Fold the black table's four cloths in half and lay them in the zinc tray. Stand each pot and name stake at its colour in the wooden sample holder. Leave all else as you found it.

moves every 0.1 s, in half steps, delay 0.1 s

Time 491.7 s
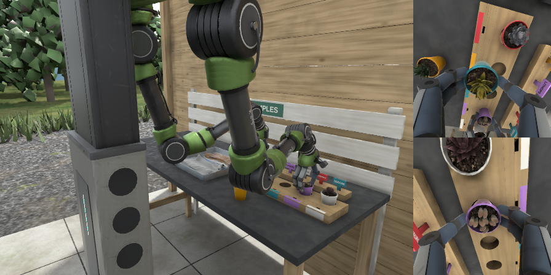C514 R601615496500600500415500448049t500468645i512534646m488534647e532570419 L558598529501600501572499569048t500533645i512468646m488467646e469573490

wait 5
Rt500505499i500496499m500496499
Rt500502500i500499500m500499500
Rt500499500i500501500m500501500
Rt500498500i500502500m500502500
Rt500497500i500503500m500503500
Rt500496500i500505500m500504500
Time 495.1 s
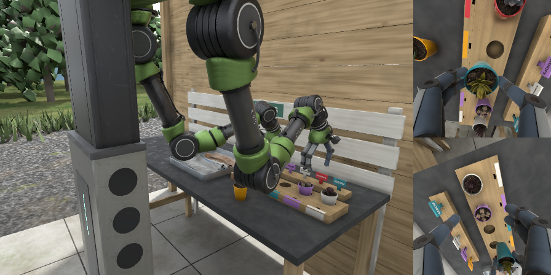C514 R605588484500600500409500459079t500451645i512548646m488547647e536569419 L572598522500600500576500565048t500533645i512468646m488467646e479569490

R514488420500518500500 L531504483501504498500
R514488422498516499500 L530508485501504498500
R513488424498516499500 L528510486501504498500
R511490425498514499500 L526510486500504500500
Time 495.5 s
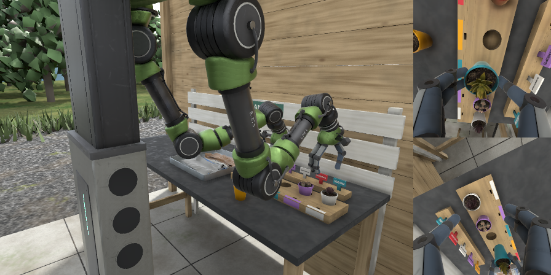C514 R608586470500600501405500468079t500451645i512548646m488547647e534571414 L578599519500600500578500563048t500533645i512468646m488467646e483568490

R510490427500514500500 L528508486
R507494430500514500500 L525508488500504500500
R508492433500512500500 L523510489
R507494437498512499500 L518512491
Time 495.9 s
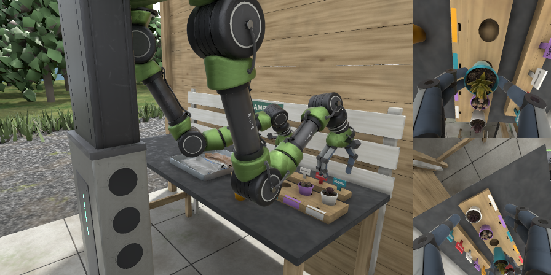C514 R610585458500600501403500476079t500451645i512548646m488547647e533572409 L583601517500600500579500561048t500533645i512468646m488467646e487566489

R506496441498512499500 L511516493
R504498446498510499500 L503520497
R502498452500510500500 L500518500
R500498468 L498512499
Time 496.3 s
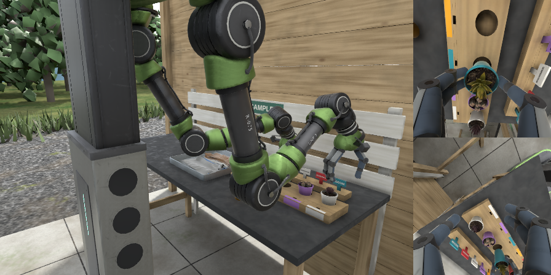C514 R612584448500600500401500483079t500451645i512548646m488547647e531573405 L586604516500600500580500560048t500533645i512468646m488467646e488565489

hold
hold
R498498499
R498498499
hold
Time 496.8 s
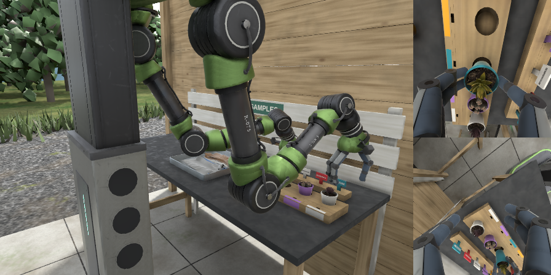C514 R612584444500600500401500486079t500451645i512548646m488547647e531573404 L586606516500600500580500560048t500533645i512468646m488467646e488565489

L497502501
L497506501
L497510501
L497512501
L497512501
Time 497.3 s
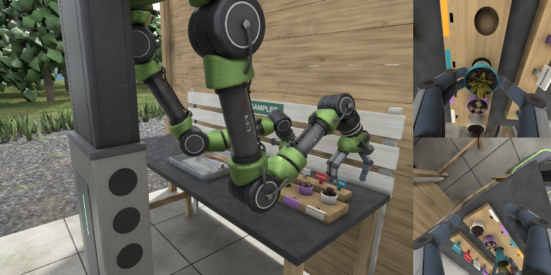C514 R612584444500600500401500486079t500451645i512548646m488547647e531573404 L586607516500600500580500560048t500533645i512468646m488467646e488565489

L496512501
L496512501
L497512501
L497512501
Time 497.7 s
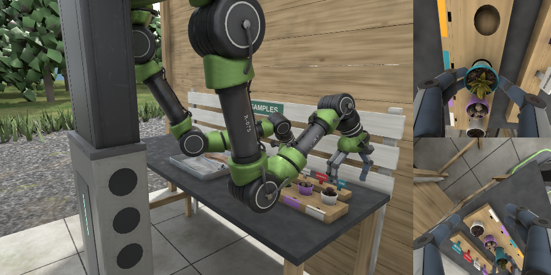C514 R612584444500600500401500486079t500451645i512548646m488547647e531573404 L586610516500600500580500560048t500533645i512468646m488467646e487566489

L498510499
L498510499
L498512499
L498512499
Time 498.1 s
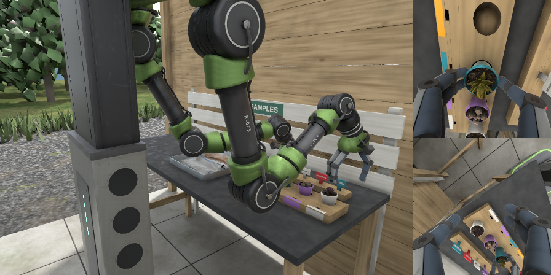C514 R612584444500600500401500486079t500451645i512548646m488547647e531573404 L586612516500600500580500560048t500533645i512468646m488467646e487566489

L498512499
L498510499
L497510501
L497508501
